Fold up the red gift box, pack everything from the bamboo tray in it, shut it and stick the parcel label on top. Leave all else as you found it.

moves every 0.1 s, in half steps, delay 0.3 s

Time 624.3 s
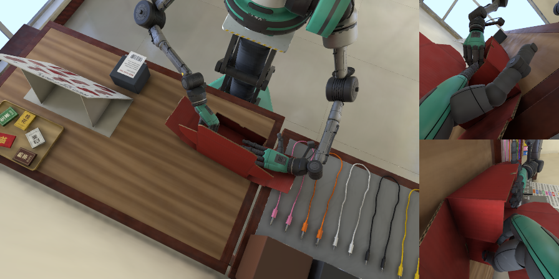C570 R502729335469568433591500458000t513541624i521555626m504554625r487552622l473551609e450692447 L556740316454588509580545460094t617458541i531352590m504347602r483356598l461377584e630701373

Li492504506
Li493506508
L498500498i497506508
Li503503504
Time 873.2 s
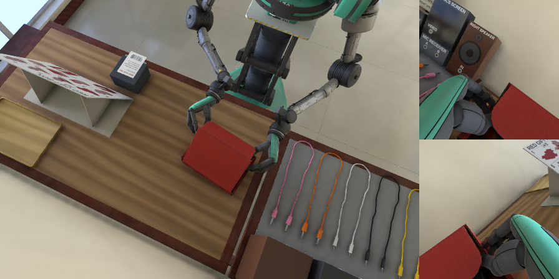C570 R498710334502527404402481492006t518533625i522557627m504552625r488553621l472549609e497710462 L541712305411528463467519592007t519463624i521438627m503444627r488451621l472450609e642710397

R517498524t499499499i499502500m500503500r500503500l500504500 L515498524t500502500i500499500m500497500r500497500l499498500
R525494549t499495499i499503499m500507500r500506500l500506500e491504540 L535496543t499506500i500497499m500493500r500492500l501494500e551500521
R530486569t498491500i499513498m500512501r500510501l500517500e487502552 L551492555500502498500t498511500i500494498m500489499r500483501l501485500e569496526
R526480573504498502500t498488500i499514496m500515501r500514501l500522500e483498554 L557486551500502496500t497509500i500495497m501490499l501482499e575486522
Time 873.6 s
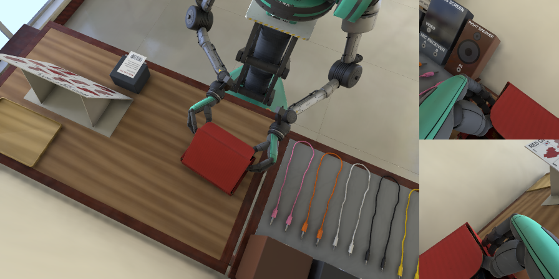C570 R499710334504528404402481491012t518530625i522562628m504554625r488556621l472551609e497710462 L541712305411528464469518593012t519465624i521434628m503441627r488449621l471448610e642709396

R520474566508496504500t498485500i499516497m500516500r500517501l500518501e479492549 L557486537502506492500i500498498m501494499r500489500l500487499e576472506
R513468552514494506500t499484500i500513499m500517500r500519500l500516500 L551484521504510488500t498502500i500501500m501498499l500493500e578454484
R509464534522490509500t499490500m500514500r500513500l501511500 L538486503506514482500r499498500l500498500
R507460520528486511500t500496500l501508499 L526486493507518476500m500501500
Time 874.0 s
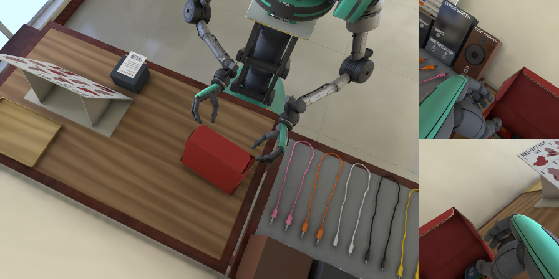C570 R504708345504529405402481490031t516522625i521572626m504565625r487566621l472566609e495710471 L549711315411530465470519594028t517474624i521429626m503432626r488435622l472434610e654709401

R506458506532484513500t500501500r500502500l500505499 L516488484509522470500i500501500
R506458498534484513500 L511488480511524468500
R508456494536482515500l500502500 L511490476511524466500
R508456494536482515500 L511488476511524466500
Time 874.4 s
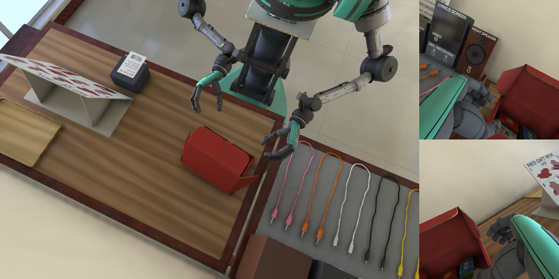C570 R506702353508542410404478481060t515508625i521584625m504583625r487584622l473583610e489707476 L557708317412541474480518596031t515476624i521430626m504430625r487430621l473428609e668697395

R508458494536482515500e474466441 L509488474511524466500
R510458492536484515500e480464434 L507488476509524466500
R512460486536484517500 L505492476509524468500
R515460478534482517500 L499494478507526470500
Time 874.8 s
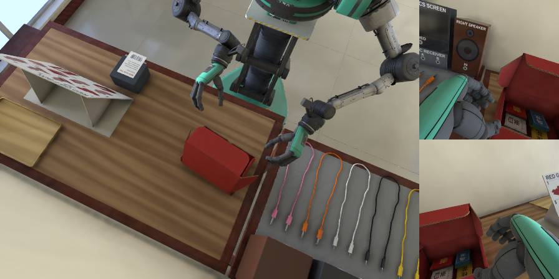C570 R508693353513566426411475462059t515510625i521584625m504584625r487584622l472587609e484702468 L560707313423563493501512599030t515476624i521430625m504431626r487430622l473428609e673679382

R523466461533482519500 L487498480505526472500
R531470443531482521500 L475502481501526476500
R540474423529480525500 L466506483497526478500
R548478409527480527500 L460512483495526480500
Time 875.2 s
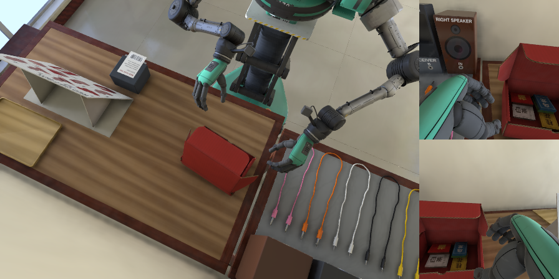C570 R511686351511583446419476446059t515510625i521584625m504584625r487584622l473586609e482695454 L562706309438578509520504598030t515476624i521430625m504431626r487430622l473428609e669669374

R553480401523480527500 L454512483494526484500
R553482399523480527500e560430406 L452514483494526484500
R553484399523478527500e568422414 L450512483494526484500
R550484405521480527500 L452512485494526486500
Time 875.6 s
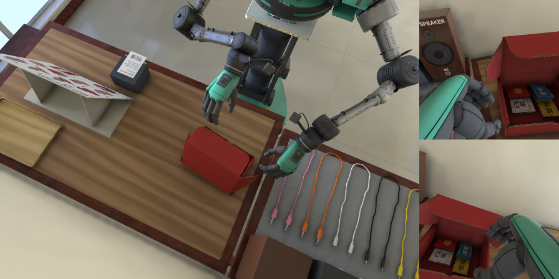C570 R519682336502594465431475432059t515510625i521584625m504584625r487584622l473586609e488686433 L555708305453586518537501593030t515476624i521430625m504431626r487430622l473428609e659668368

R534490437510488518500 L468506491494516492500
R513496476502494508500 L488504498496506496500
R500500498
hold
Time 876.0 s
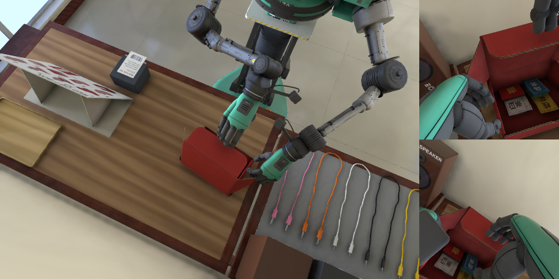C570 R529679317487597480446476419059t515510625i521584625m504584625r487584622l473586609e502671415 L546711302465591523554500584030t515476624i521430625m504431626r487430622l473428609e645668364

hold
hold
hold
R500500498 L502500500
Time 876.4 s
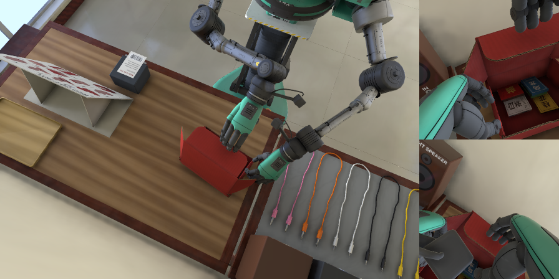C570 R529679316486597479448475418059t515510625i521584625m504584625r487584622l473586609e505668413 L545711302466591522554500584030t515476624i521430625m504431626r487430622l473428609e643668363

R500500498
hold
hold
R477492537498506492500t500505500i500494501m500494500r500494500l500494500 L518494508504498506500t500503500i500498500m500497500r500497500l500497500
